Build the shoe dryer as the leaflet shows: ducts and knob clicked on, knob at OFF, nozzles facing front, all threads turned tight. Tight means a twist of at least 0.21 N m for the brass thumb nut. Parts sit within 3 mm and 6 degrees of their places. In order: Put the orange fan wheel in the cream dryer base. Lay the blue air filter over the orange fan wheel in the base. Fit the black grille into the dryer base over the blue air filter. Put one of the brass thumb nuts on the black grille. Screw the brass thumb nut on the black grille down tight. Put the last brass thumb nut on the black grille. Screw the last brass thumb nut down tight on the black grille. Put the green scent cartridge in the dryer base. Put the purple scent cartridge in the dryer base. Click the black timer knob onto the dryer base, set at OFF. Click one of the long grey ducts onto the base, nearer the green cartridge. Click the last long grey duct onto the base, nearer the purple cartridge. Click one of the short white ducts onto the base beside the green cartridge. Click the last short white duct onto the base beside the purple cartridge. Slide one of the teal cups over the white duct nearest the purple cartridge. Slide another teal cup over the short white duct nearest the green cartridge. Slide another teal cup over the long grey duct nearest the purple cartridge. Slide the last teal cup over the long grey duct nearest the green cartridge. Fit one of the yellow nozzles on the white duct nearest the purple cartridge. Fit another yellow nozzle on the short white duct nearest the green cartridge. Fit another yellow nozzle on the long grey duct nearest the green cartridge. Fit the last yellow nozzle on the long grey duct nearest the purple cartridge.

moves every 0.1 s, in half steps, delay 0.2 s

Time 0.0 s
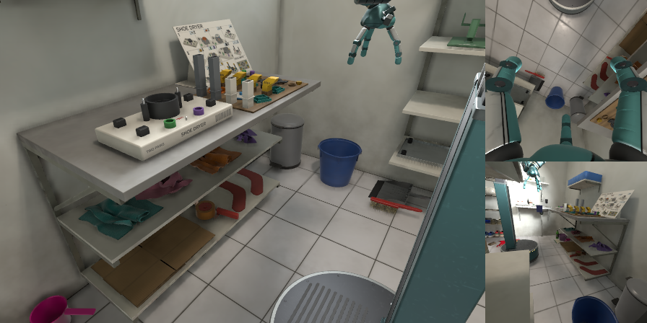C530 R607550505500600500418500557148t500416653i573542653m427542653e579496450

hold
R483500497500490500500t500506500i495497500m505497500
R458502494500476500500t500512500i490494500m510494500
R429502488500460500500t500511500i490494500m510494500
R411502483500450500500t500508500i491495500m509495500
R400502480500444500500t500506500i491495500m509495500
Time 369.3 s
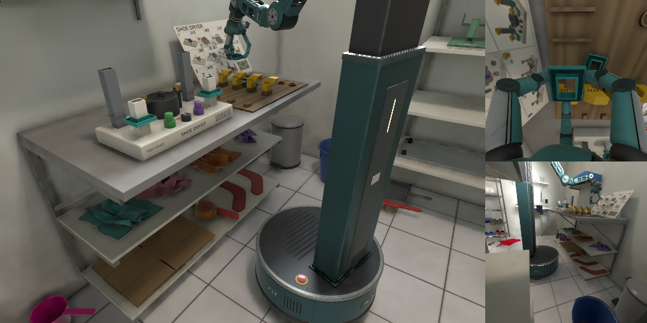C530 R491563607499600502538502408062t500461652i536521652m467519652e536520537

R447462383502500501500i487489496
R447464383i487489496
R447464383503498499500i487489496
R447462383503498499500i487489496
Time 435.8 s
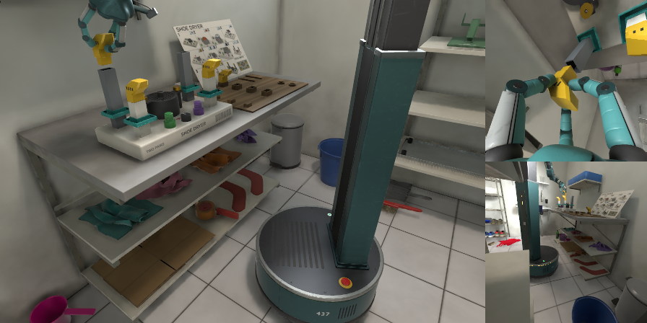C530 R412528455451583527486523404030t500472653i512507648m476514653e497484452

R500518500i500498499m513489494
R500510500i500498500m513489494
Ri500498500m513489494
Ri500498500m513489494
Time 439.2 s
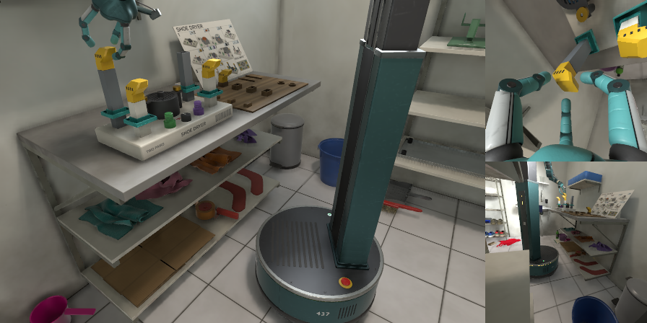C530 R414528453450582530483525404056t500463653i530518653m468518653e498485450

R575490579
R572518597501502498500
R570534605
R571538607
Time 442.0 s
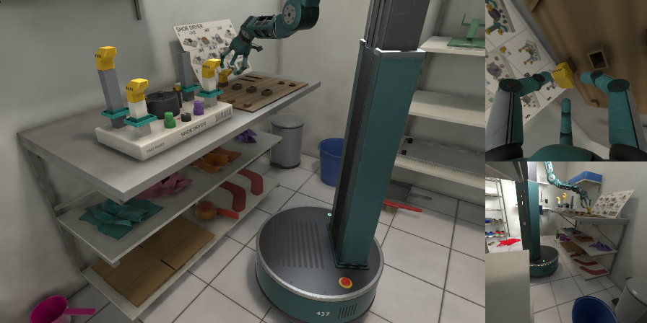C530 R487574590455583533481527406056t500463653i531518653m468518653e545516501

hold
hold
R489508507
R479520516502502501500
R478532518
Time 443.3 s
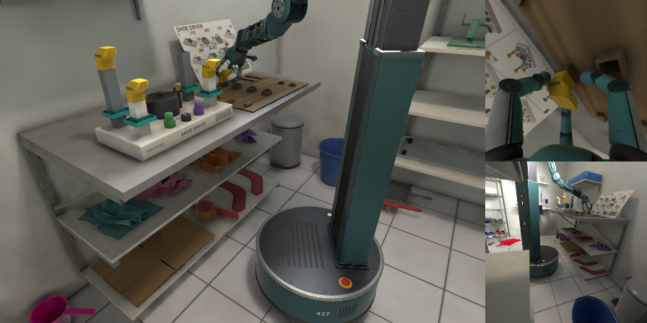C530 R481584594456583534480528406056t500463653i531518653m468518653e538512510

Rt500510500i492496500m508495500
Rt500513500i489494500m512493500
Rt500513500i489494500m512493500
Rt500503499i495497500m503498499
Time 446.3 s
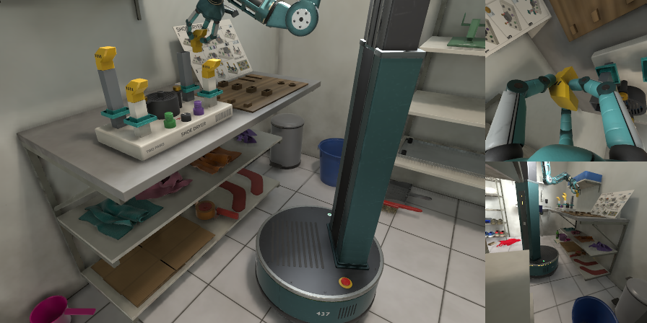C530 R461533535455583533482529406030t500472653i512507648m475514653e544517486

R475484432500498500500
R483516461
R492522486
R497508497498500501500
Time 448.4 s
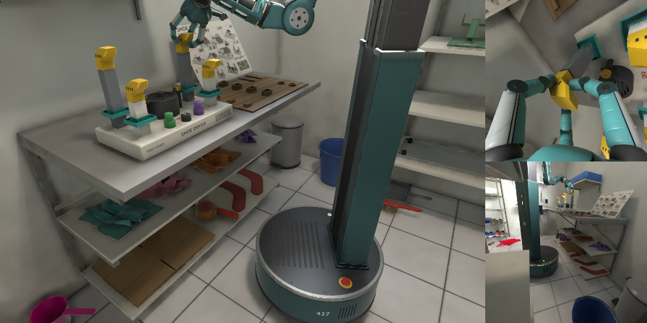C530 R454536514454582535481530406030t500472653i512507648m475514653e539516481

Rm515489493
Rm515489493
Rt500510496m511492495
Rt500503499i499500500m504497499
R500500500t500499500i501500500m499500500
Rt500499500i501501500
Rt500499500i502501500m499501500
Rt500498500i503502501m498501500
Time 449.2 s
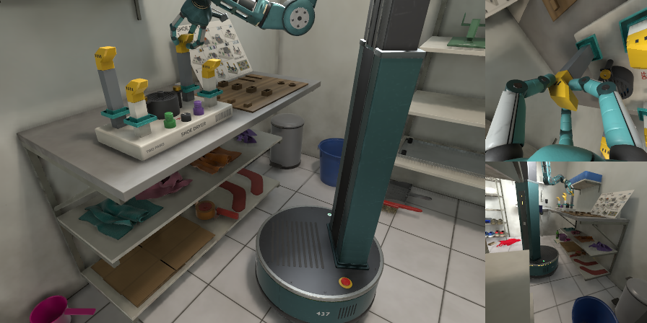C530 R454536514454582535481530406032t500471653i512507648m474515653e539516481

Rt500495499i508505501m496503499
Rt500492499i514508503m494503499
Rt500496499i513508503m497502499
Rt500499500i510506503m499501500
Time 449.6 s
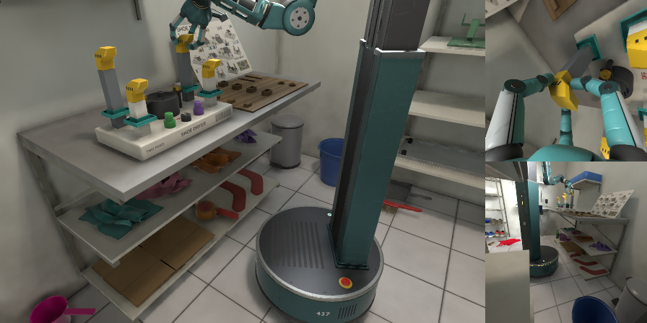C530 R454536514454582535481530406039t500468653i516509648m472516653e539516481

hold
Ri503502501
hold
hold
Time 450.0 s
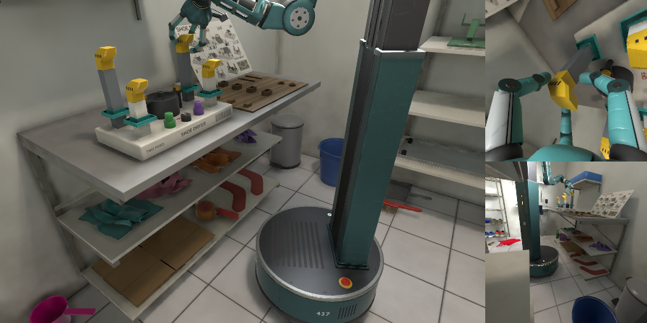C530 R454536514454582535481530406055t500464652i530517652m468518652e539516481

R509478495t500494500i506503500m495503500
R518454489t500490500i509505500m492505500
R528434482
R541422476502500499500i505503500
R567416473506502498500
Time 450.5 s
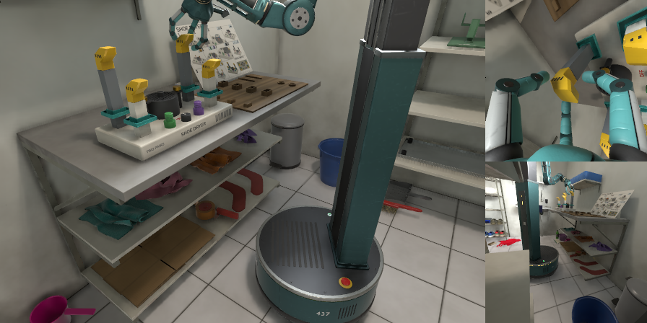C530 R456531512454582535481530406065t500458652i535520652m465520653e539516481

R591416469510502497500
R601420468510502497500
R598430471510502497500
R575468480507502496500
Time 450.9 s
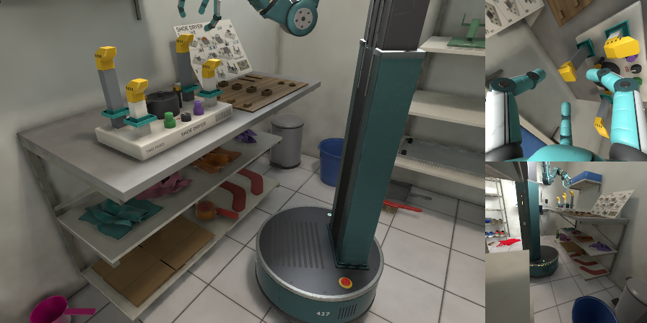C530 R469514507455580538481533408075t500454652i540523652m461523652e541517479

R546506487505502496500
R521516494
hold
hold
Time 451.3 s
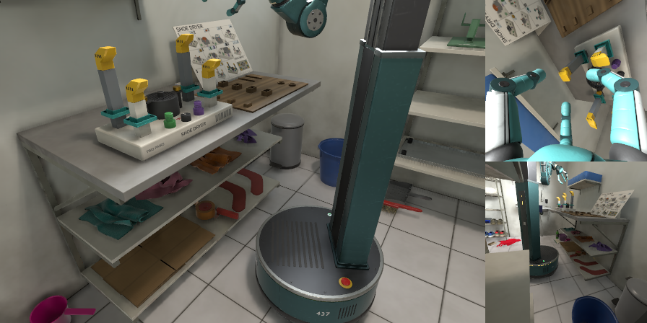C530 R485506502456579543480539410075t500454652i540523652m461523652e547518478

hold
hold
hold
hold
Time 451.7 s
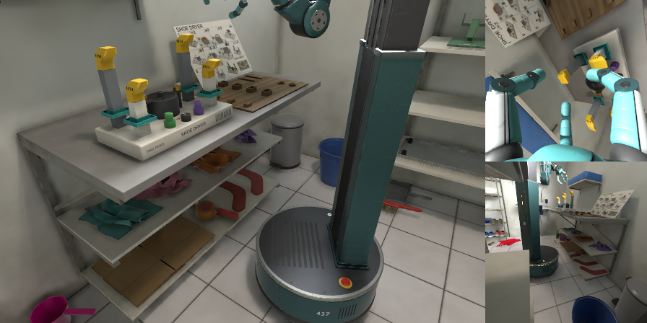C530 R486507502456579544480539410075t500454652i540523652m461523652e548518479

hold
hold
hold
hold
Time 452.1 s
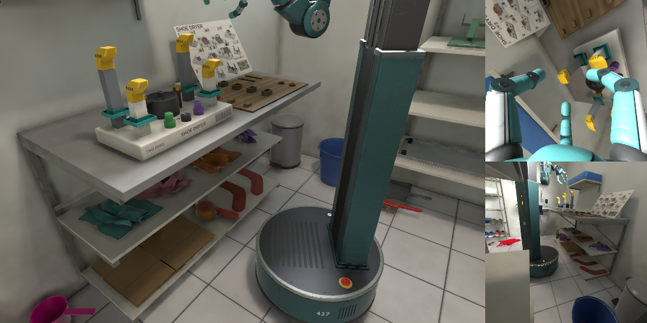C530 R486507502456579544480539410075t500454652i540523652m461523652e548518479

hold
hold
hold
hold
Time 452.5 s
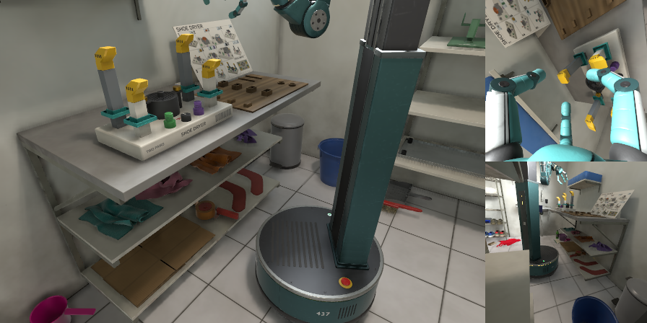C530 R486507502456579544480539410075t500454652i540523652m461523652e548518479

done
